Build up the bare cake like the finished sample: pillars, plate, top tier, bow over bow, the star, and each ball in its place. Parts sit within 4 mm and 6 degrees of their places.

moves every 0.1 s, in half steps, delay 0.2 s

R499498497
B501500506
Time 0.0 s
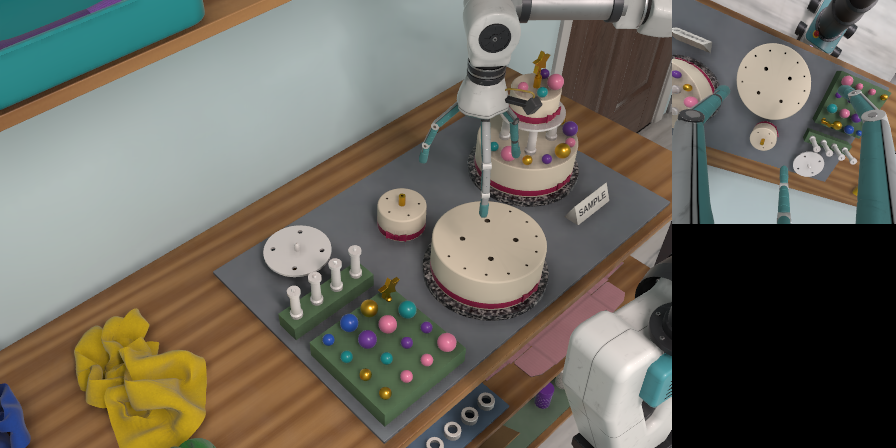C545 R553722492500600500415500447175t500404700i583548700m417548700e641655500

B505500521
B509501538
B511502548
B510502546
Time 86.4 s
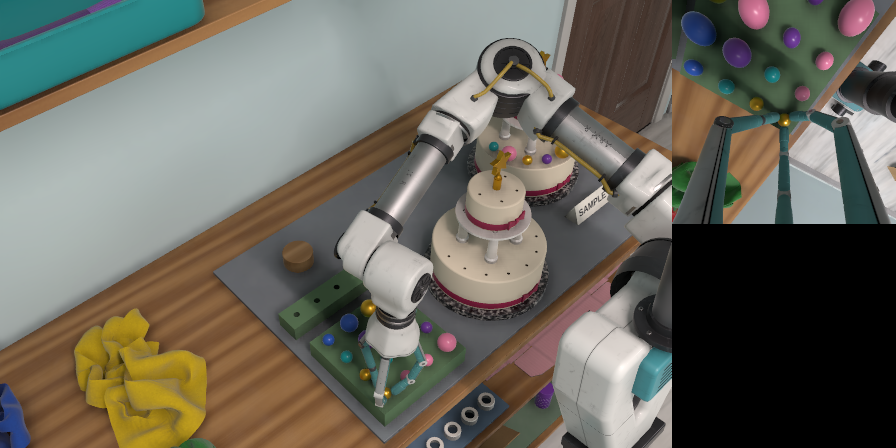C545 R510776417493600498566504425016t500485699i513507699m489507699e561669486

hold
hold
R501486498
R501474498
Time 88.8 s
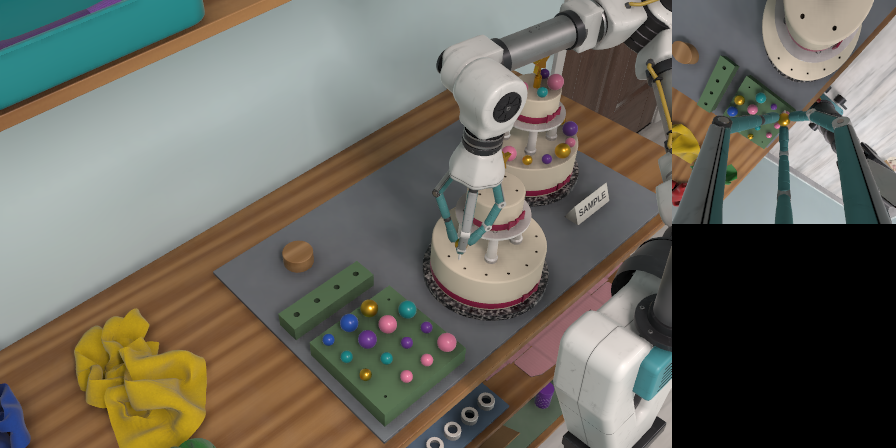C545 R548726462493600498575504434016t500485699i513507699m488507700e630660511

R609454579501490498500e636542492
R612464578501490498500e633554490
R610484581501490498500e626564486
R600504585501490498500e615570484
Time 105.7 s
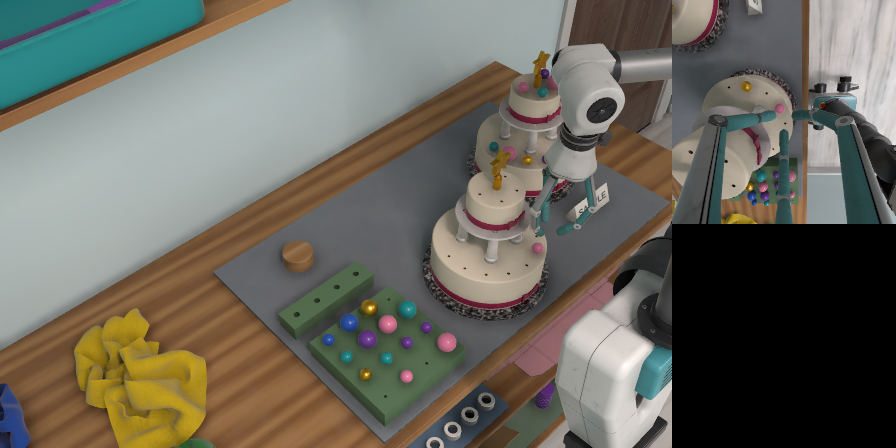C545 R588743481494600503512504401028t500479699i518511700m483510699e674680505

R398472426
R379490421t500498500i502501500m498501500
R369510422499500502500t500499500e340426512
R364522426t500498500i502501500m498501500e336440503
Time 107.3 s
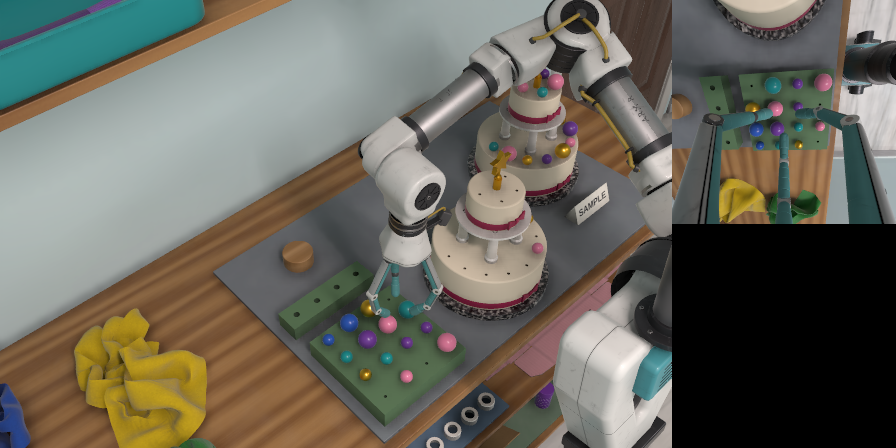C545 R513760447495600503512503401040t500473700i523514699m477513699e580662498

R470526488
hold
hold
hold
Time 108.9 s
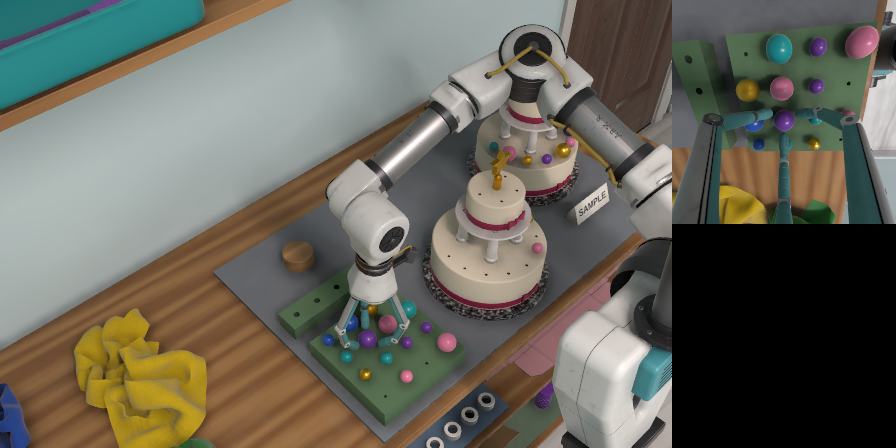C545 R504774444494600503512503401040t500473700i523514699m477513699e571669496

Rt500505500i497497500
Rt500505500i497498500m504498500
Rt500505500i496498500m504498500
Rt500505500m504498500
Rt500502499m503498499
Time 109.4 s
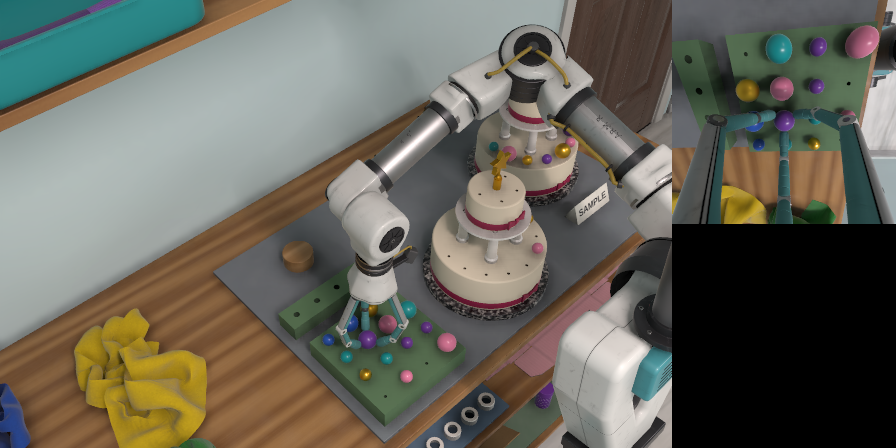C545 R504774444494600503512503401030t500480700i519511699m482511699e571669496

Rt500504498i495497498m505496498
hold
hold
hold
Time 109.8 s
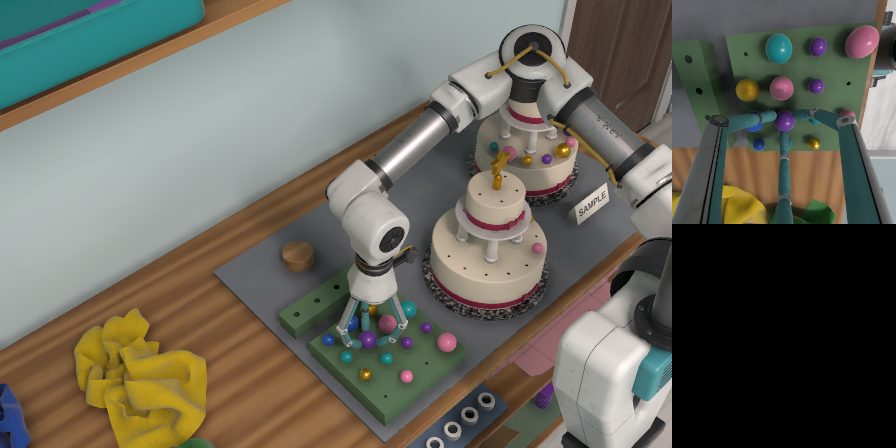C545 R504774444494600503512503401028t500481699i518511699m483510699e571669496

R499488497
R499474497
R499454497
R502440497e518466497
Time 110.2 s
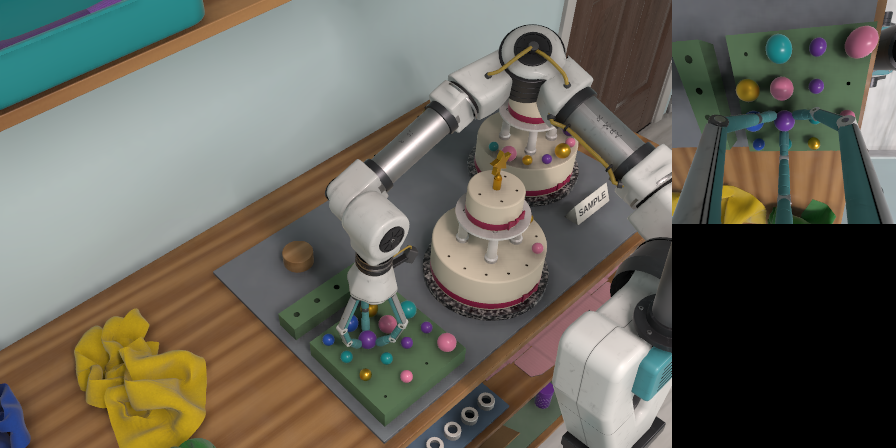C545 R503773444494600503512503401028t500481699i518510699m483510699e571669496

R509436501e525466501
R520440505e534466506
R541440513500496500500
R563440524500494500500
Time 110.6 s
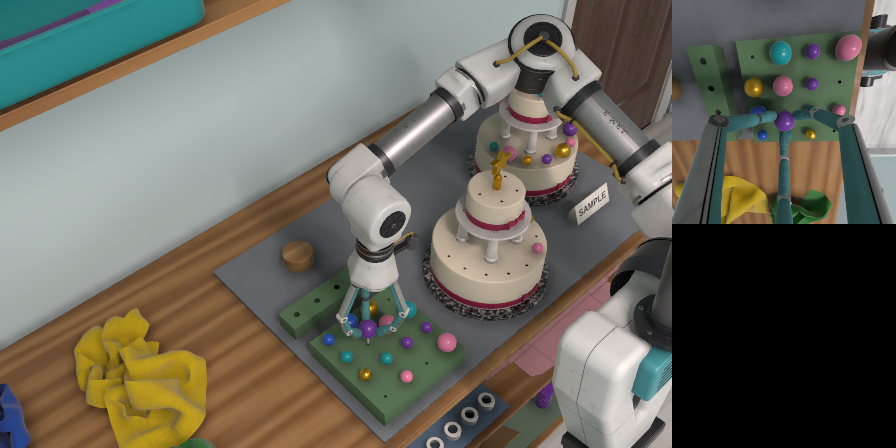C545 R505764444494600503512504401028t500481699i518510699m483510699e575663496

R585434533500490500500
R603430542500486500500
R613426548501484498500
R619426552501482498500
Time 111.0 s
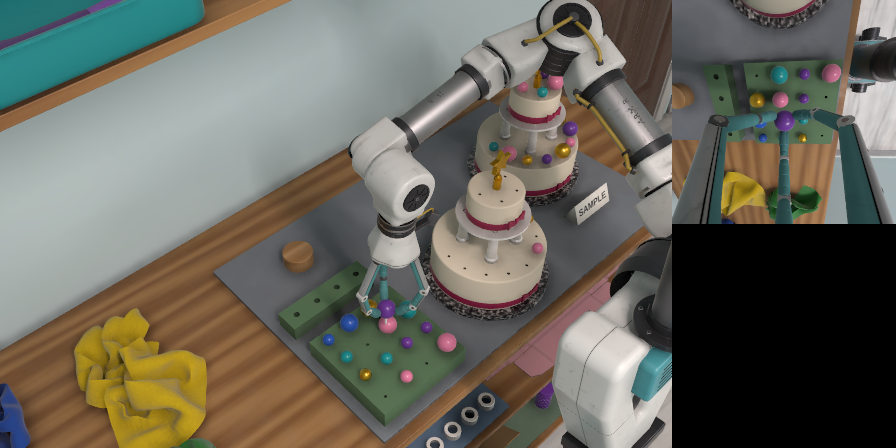C545 R516754449493600502516504401028t500481699i518510699m483510699e589658501

R620426553499482497500
R619428554499482497500
R621430555499482497500e658508526
R623432556501482498500e661514517
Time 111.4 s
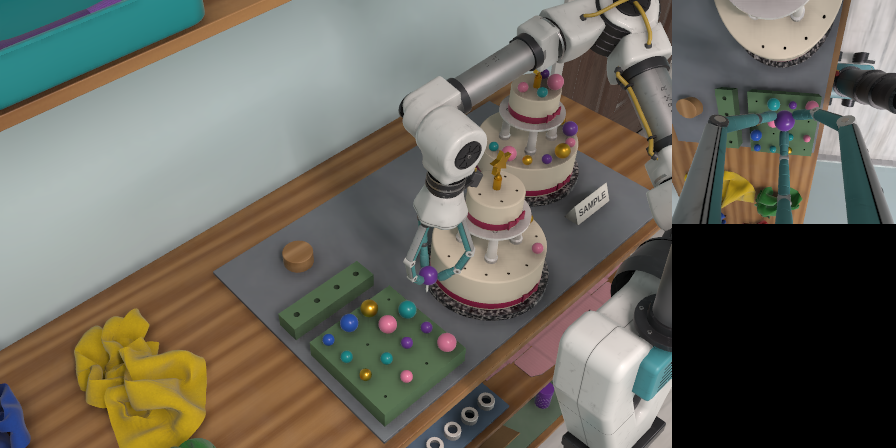C545 R535742458493600501526503404028t500481699i518510699m483510699e612657508

R624436555501482498500e662524510
R625440556501482498500e662536503
R628448559501480498500e662550496
R628458562501480498500e662562489
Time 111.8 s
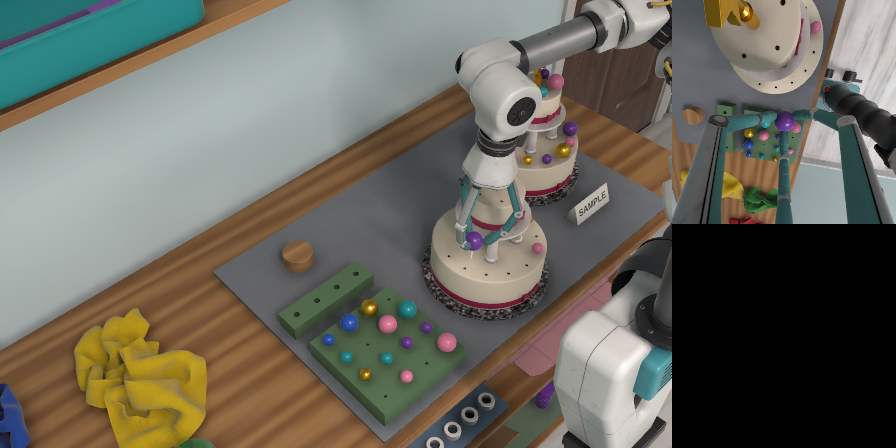C545 R555732468492600501536503407028t500481699i518510699m483510699e638659510

R624472569501478498500
R616490575499480497500
R595516582500482496500
R576542582502486497500t500503500m505498499
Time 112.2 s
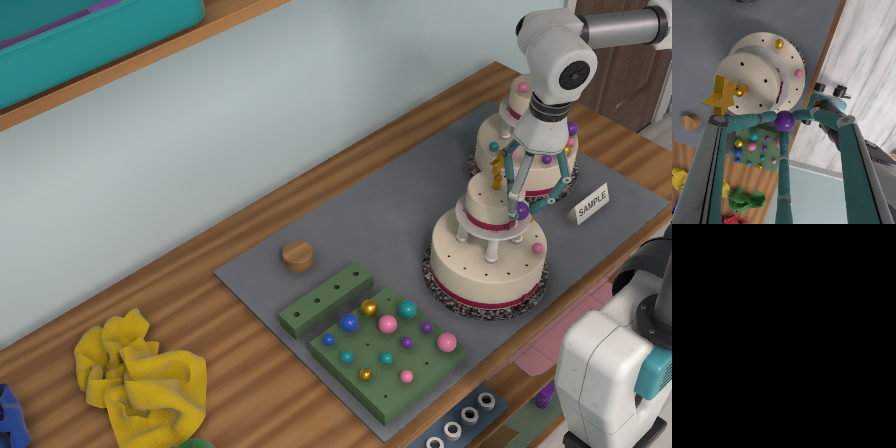C545 R575727479492600500546504411028t500481699i518510699m483510699e663670508

R554570573501490498500
R535588561501494498500
R521592543
R510586525
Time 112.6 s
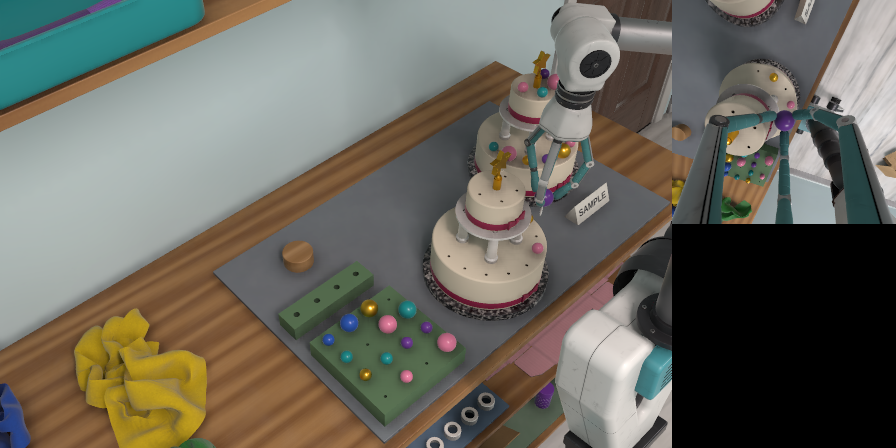C545 R586736491493600499552503415028t500481700i518510699m483511699e676683505

R504566509e524528491
R502546501e517516492
R499526497
hold
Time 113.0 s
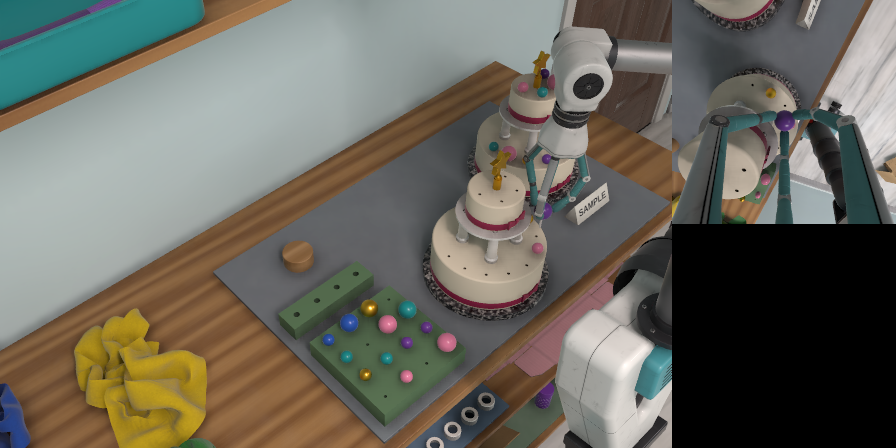C545 R588748495494600499553503415028t500481700i518510699m483511699e679688504

R499502497
Rt500503499m504496498
hold
hold
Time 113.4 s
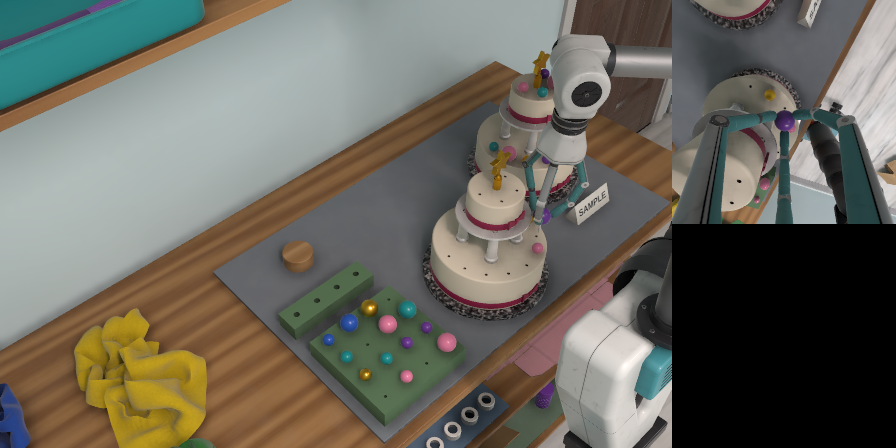C545 R588750495494600500552503415028t500481700i518510699m483511699e679688504

R505490489
R513482480
R523468462
R531456449
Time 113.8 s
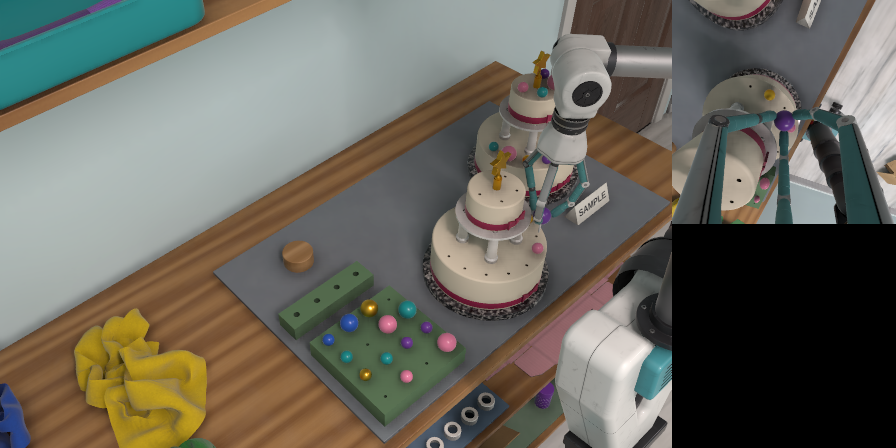C545 R588749494494600500552503415028t500480700i518510699m483510699e680688504

R534450444
R532452444
R524466454
R516480466
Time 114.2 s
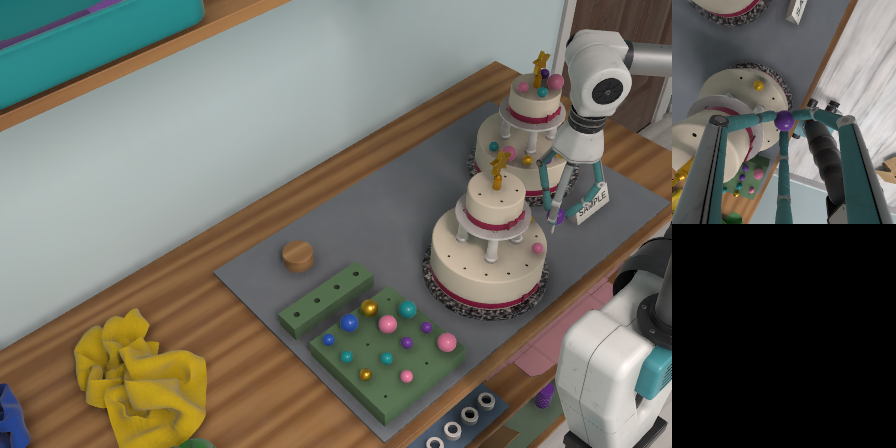C545 R593742487493600500552503415028t500480700i518510699m483510699e683688502

R508490479
hold
hold
hold
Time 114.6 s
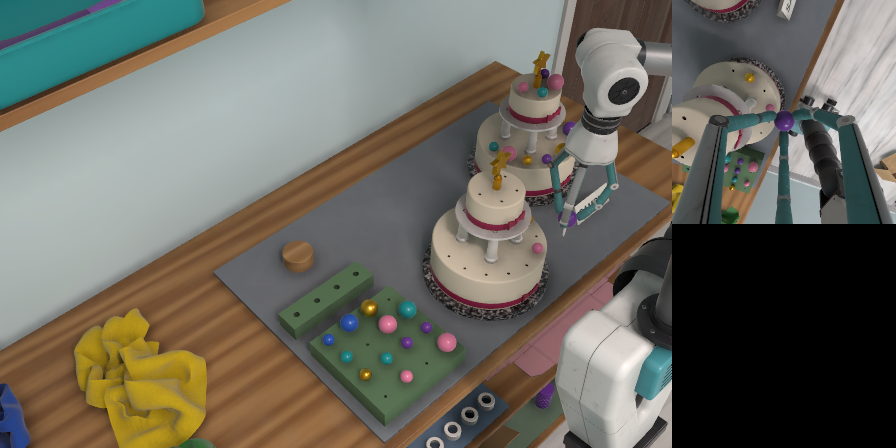C545 R595740483494600500552503415028t500480700i518510699m483510699e683688501

hold
R498496485500492500500
R494494475500482500500
R493494470500468500500
R492494471500458500500
R492496474500452500500m504498499
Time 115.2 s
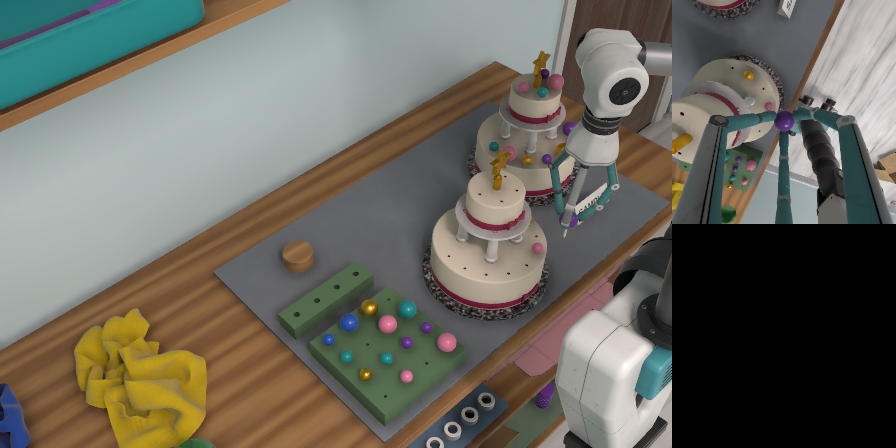C545 R595740481494600499557503418028t500480700i518510699m483510699e682687502

R495496478500450500500
R494496480500448500500e500496500
R495496481500448500500e501496498
R494496482500448500500
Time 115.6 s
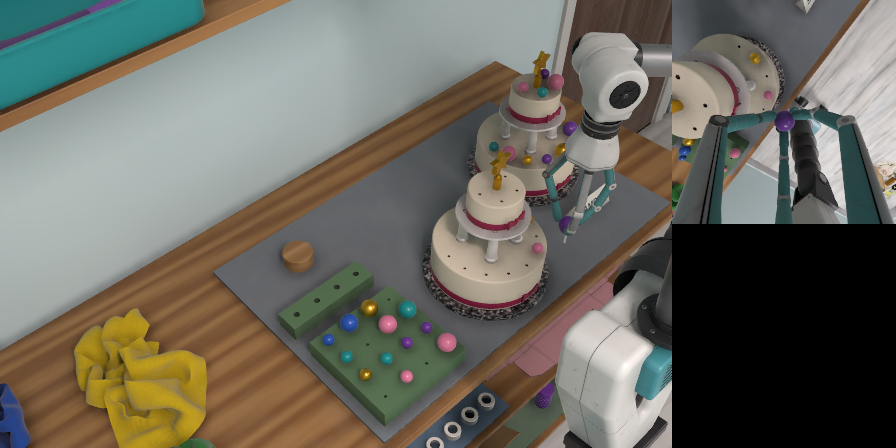C545 R594739477494600498576503435028t500480700i518510699m483510699e680686503

R496496483500448500500
R496496483500446500500
R496496483499446502500
R497496482499448502500
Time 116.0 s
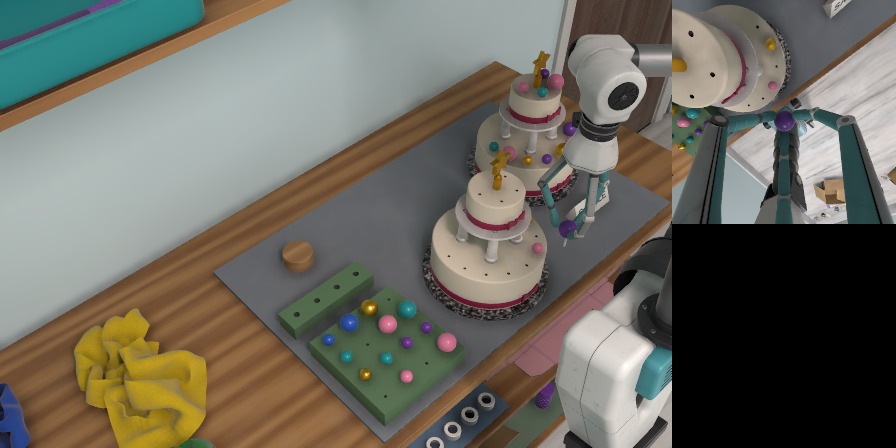C545 R593739475495600496591503460028t500480700i518510699m483510699e678684504

R496498483500448500500
R496498483500448500500
R496498483500448500500
R496498483500448500500e499498502
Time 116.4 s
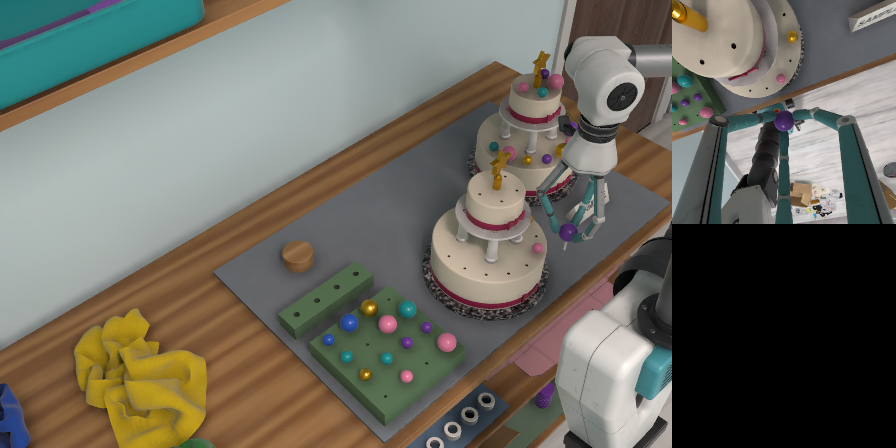C545 R593739472496600494599503488028t500480700i518510699m483510699e676684505

R498498485500448500500e500496500
R497498486500446500500
R495500485500448500500
R496502483500452500500
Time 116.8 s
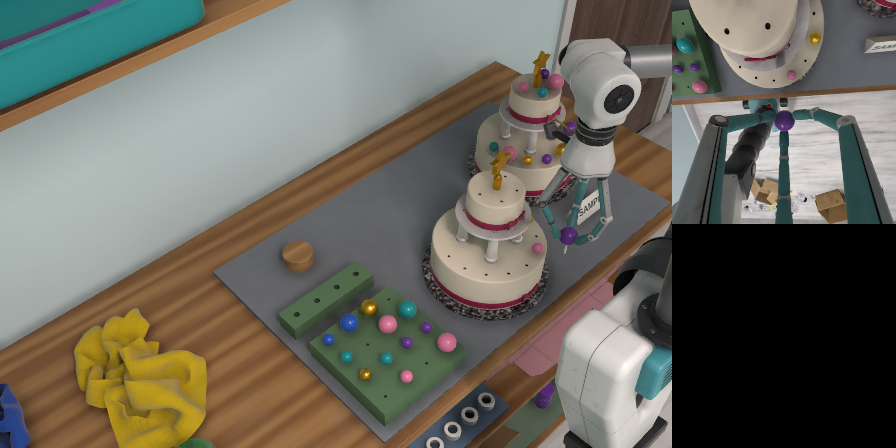C545 R593739470498600494599503517028t500480700i518510699m483510699e674682506

R496506483502460501500
R497504486502474501500
hold
R499500494
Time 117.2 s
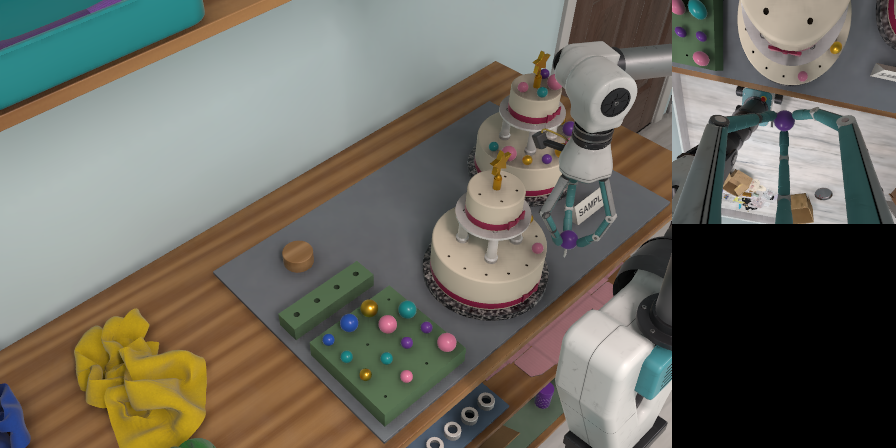C545 R592740468500600494591503542028t500480700i518510699m483510699e672682507

hold
hold
R502500508500502500500
R504502521500506500500
